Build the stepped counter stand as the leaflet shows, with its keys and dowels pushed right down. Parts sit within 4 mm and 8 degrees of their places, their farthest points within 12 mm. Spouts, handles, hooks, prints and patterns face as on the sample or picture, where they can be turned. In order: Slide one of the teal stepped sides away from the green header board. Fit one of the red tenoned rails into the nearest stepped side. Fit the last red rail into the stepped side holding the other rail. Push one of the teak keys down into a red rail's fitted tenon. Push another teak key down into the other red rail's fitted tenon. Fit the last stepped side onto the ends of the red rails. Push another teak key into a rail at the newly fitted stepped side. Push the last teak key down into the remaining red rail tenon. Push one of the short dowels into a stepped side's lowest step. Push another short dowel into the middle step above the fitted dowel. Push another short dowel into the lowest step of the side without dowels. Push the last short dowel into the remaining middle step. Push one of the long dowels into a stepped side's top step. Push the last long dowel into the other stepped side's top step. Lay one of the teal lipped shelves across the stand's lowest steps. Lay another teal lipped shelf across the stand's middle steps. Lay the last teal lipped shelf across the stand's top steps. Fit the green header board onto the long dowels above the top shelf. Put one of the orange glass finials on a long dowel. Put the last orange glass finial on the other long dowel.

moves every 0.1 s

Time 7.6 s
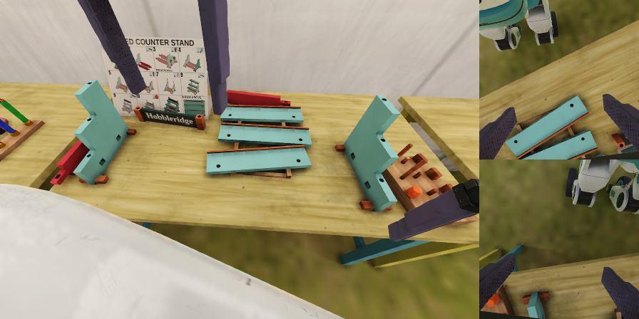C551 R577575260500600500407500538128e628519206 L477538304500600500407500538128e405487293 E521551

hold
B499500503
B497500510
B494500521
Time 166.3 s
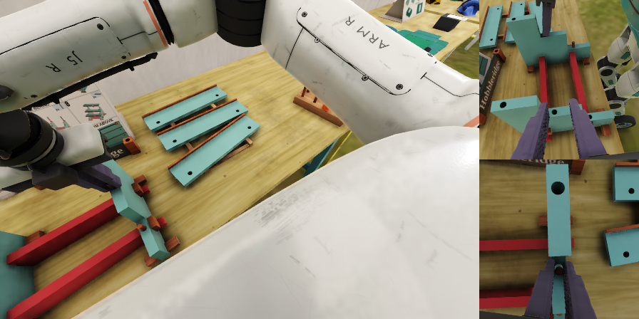C555 R428591293490598519589500545023e502513310 L365560239554573541560500420030e379534161 E469555

R500499500
hold
hold
hold
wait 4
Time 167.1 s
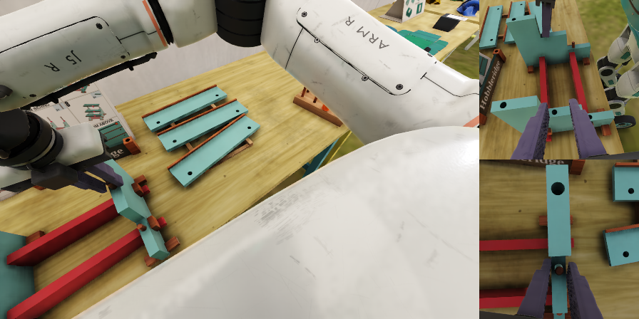C555 R428590293490598519589500545024e502513310 L365560239554573541560500420030e379534161 E469555

R500489499
R502479500
R510479504
R520484508
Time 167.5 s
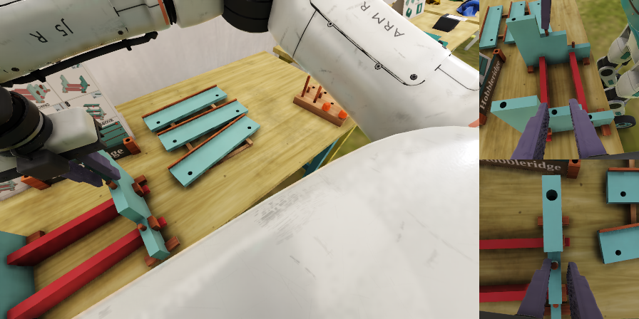C555 R431583294490598519589500545024e505510310 L365560239554573541560500420030e380534161 E469555

R533489514
R544492518
R549496521
R548498522e546493520
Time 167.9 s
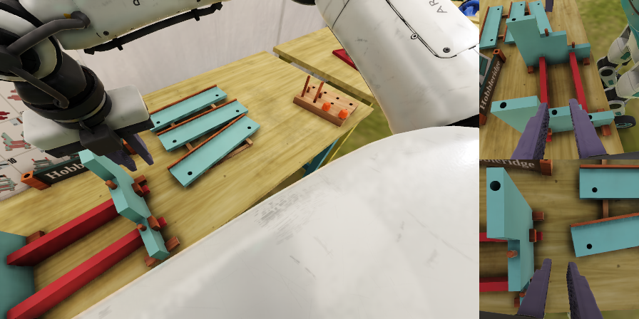C555 R450580302489598519589501545024e521506320 L365560239554573542560500420030e379534161 E469555

R538500519
R526501514
R513501509
R504501503
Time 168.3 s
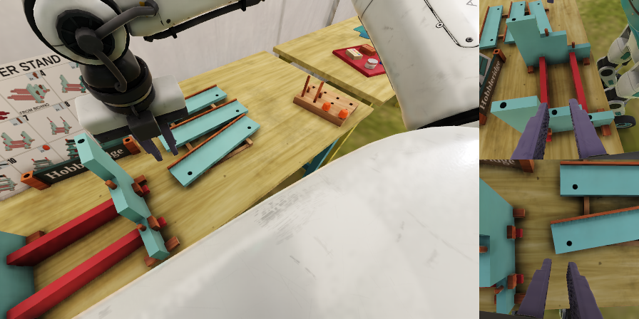C555 R459580307490598519589501545024e534505324 L365560239554573541560500420030e379534161 E469555

hold
hold
hold
B500500496
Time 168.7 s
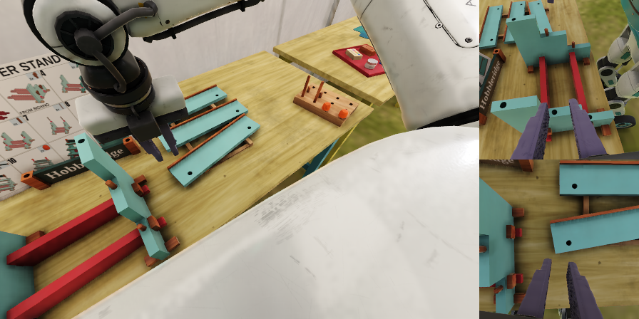C555 R459580307490598519589500545024e534505324 L365560239554573541560500420030e380534161 E469555

B500500489
B501500480
R501500501 B501500472
L500500501 B502500465
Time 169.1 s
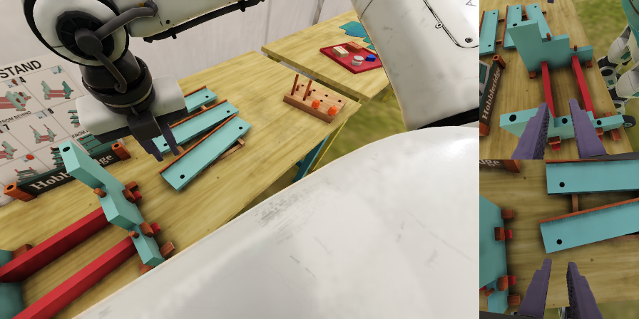C555 R459580307490598519589500545024e533505325 L365560239554573541560500420030e380534159 E469555

L501500501 B502500458
B502500451
L500500501 B502500444
B503500439
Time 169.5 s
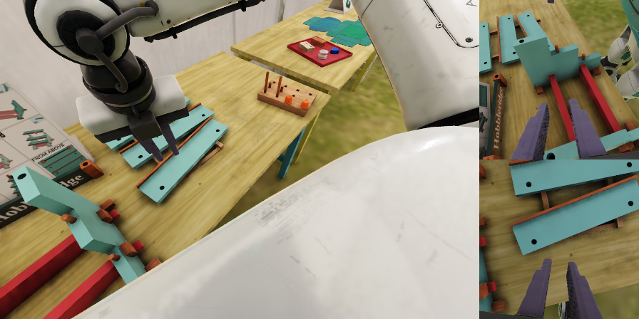C555 R459580307490598519589500545024e532505325 L365560239555573541560500420030e381534158 E469555

B503500434
B503500430
R501500500 B504499426
L501500501 B504499422
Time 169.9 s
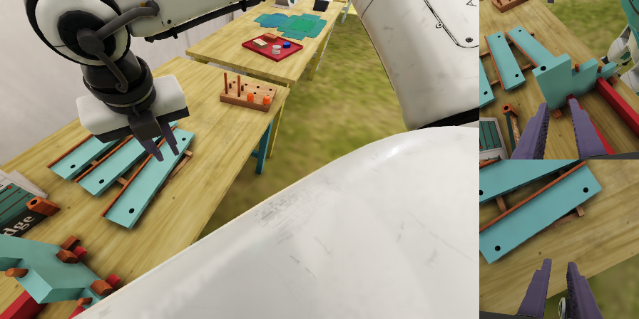C555 R460580307490598519589500545024e531505325 L365560239555573541560500420030e381534157 E469555

B504500420
B504500419
B504500418
B503500418
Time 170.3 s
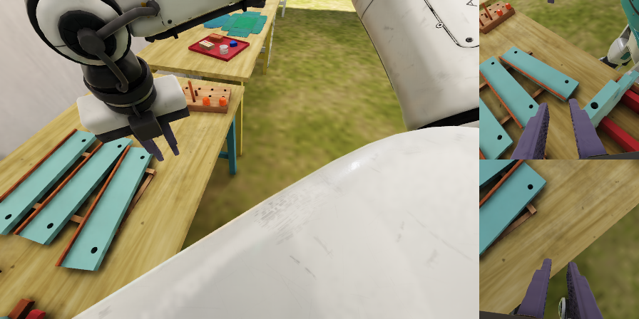C555 R460580307490598519589500545024e531505325 L365560239555573541560500420030e381533157 E469555

B503500419
B504499421
B504499424
R500500501 B504500427
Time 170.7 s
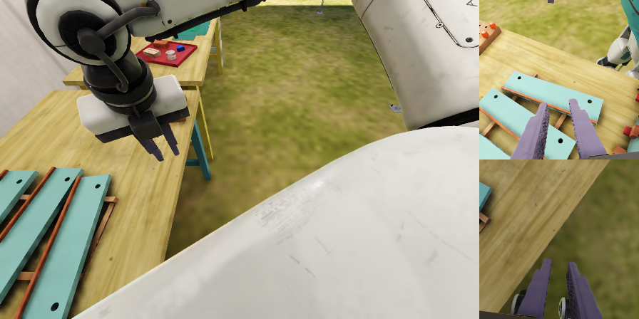C555 R460580307490598519589500545024e531505325 L365560239555573541560500420030e381533157 E469555

B503500431
L499500499 B503500436
B503500441
B502500447
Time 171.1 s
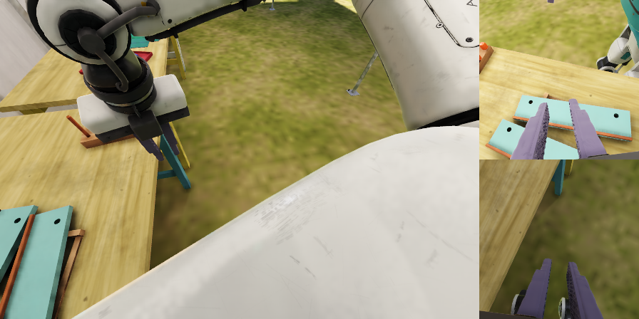C555 R460580307490598519589500545024e532505325 L365560239555573541560500420030e380533158 E469555

L500500499 B502500453
R500500499 B502500460
B502500467
B501500475
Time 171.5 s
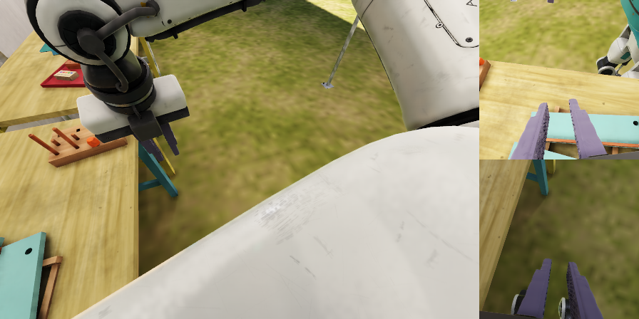C555 R460580307490598519589500545024e533505325 L365560239554573541560500420030e380534160 E469555

L500500499 B501500483
R499500499 L500500498 B500500492
B502500497
B510500497
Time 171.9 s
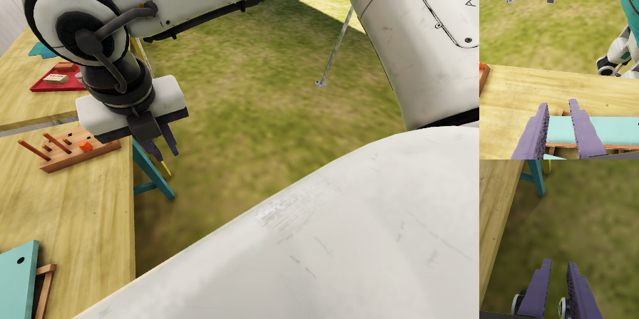C555 R459580307490598519589500545024e534505324 L365560239554573542560501420030e380534161 E469555

B522500493
B533499489
R499501502 B543499486
B551499484
